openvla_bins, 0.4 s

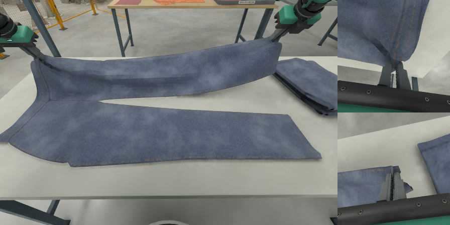R 407 -289 584, -1 16 99, 100 0 1, 4. L -509 -221 599, 0 31 95, -100 1 0, 10. Base. Head 0 46. Camera 1240, 0 -69 -72

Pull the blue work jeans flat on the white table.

128 141 95 132 128 128 5 128 139 103 132 128 128 12 128 128 128 128 128
